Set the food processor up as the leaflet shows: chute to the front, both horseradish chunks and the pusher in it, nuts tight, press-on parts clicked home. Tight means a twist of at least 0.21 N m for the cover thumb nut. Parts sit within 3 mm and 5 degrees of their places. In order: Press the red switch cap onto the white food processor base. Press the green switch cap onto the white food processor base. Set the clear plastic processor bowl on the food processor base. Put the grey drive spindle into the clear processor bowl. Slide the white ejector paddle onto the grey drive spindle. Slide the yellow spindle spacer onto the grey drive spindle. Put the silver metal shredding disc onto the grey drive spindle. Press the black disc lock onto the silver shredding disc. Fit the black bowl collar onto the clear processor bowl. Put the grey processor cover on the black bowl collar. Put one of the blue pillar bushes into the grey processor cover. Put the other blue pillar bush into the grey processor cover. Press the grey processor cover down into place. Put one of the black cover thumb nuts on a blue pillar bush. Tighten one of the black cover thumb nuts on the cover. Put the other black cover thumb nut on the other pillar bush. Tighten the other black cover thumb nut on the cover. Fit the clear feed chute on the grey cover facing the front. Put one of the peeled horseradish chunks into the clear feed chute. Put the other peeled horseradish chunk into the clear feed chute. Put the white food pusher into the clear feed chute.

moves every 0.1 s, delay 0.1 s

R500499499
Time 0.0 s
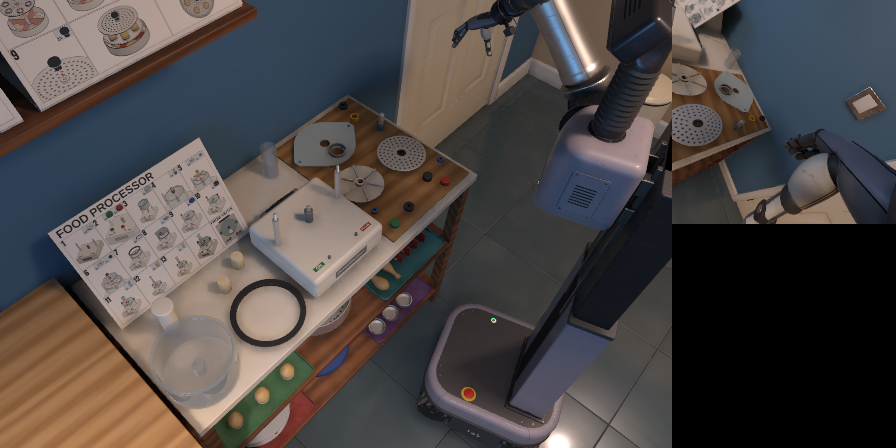C553 R594732584500600500410500543081t513490603i518589604m503590605r489590602e603648517

hold
Ri501500500r500491501
Rm501500500r500464495
Ri502500500m502500500r502447473
Rr502457456
Rr502481464
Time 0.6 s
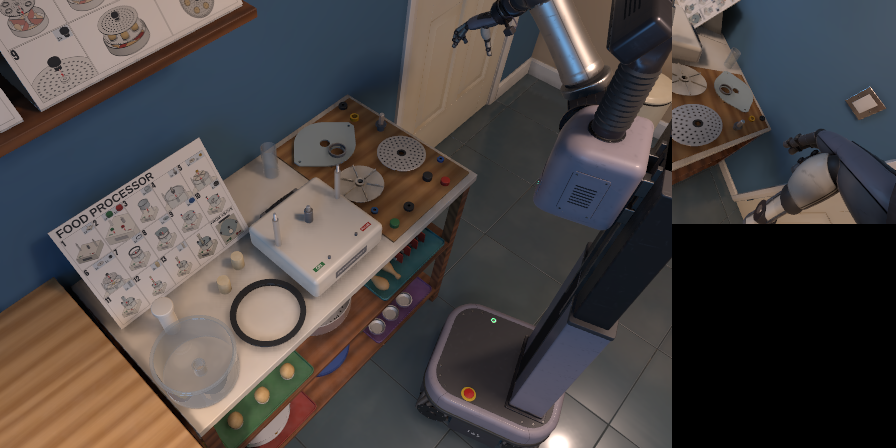C553 R595732584500600500410500543081t513490603i520589604m505590605r491536577e603648517

Rr501496482
Rr500499494
Rr500500495
R500500499
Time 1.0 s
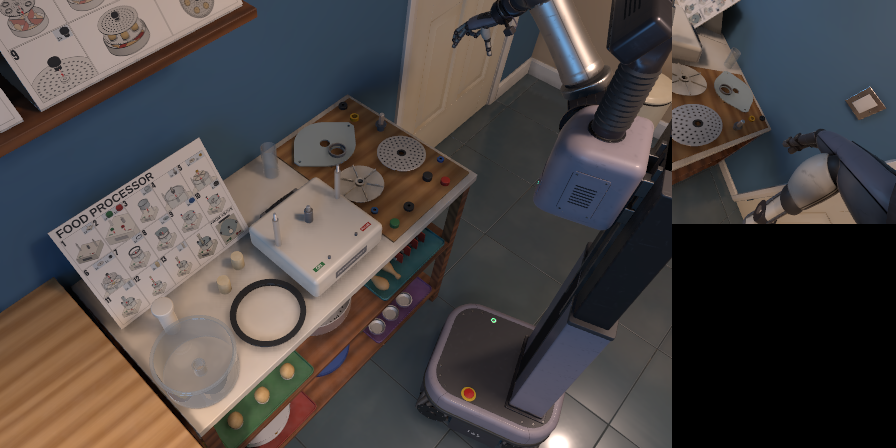C553 R594732584500600500410500543081t513489603i520589604m505590605r492533558e603648517

R501504500501500500500r500501498
R504510501503499500500e508500508
R507519502505498500500e514499513
R509528502507497499500e521500519
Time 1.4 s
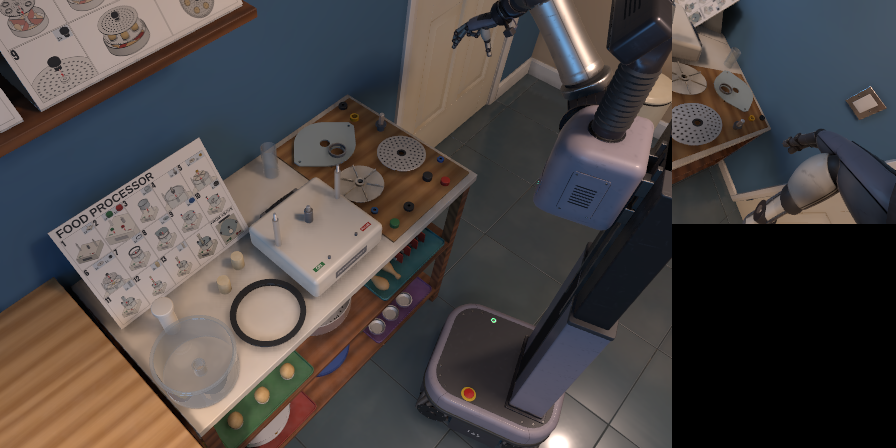C553 R595734585500600501409500542081t513489603i520589604m505590605r491534556e605648519

R511538500508496498500e527501524
R512546496508495496500e533504528
R510553489508494495500e539507531
R507557480506492493500e544510533
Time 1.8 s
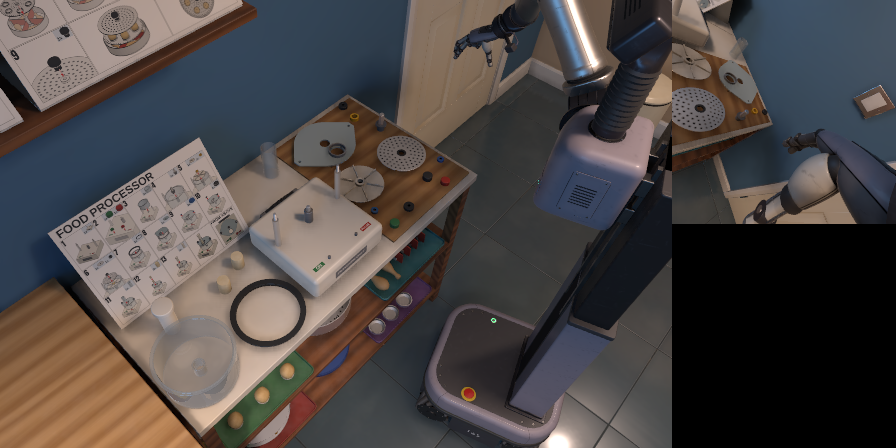C553 R599748585502599511407498537081t513489603i520589604m505590605r491534556e614649527

R503558469503490491500e548515534
R497557458500486490500e550519533
R490552446497481490500e551524531
R483543437494476491500e551528529
